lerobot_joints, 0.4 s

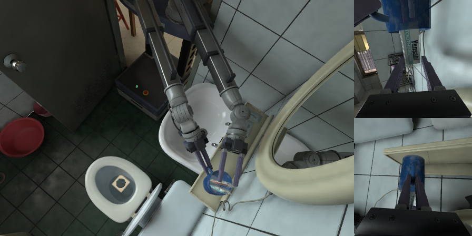R joints -54 221 234 24 -34 -28, 625 716 1030, 31 80 -51, -93 36 1, 10. L joints 54 108 135 82 -34 -83, 646 779 1133, 93 35 -8, -35 94 0, 43. Torso joints 663. Camera 836 606 1798, -37 -13 -92, -58 81 12
{"right_j1.pos": -54.1, "right_j2.pos": 221.1, "right_j3.pos": 234.3, "right_j4.pos": 23.8, "right_j5.pos": -33.7, "right_j6.pos": -27.6, "right_grip.pos": 12, "left_j1.pos": 54.4, "left_j2.pos": 107.9, "left_j3.pos": 134.7, "left_j4.pos": 81.9, "left_j5.pos": -33.9, "left_j6.pos": -83.3, "left_grip.pos": 54, "t1.pos": 663.4}

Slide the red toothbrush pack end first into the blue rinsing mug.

{"right_j1.pos": -54.1, "right_j2.pos": 221.3, "right_j3.pos": 234.5, "right_j4.pos": 23.8, "right_j5.pos": -33.8, "right_j6.pos": -27.6, "right_grip.pos": 0, "left_j1.pos": 54.1, "left_j2.pos": 110.8, "left_j3.pos": 137.5, "left_j4.pos": 78.4, "left_j5.pos": -33.9, "left_j6.pos": -80.3, "left_grip.pos": 37, "t1.pos": 663.4}
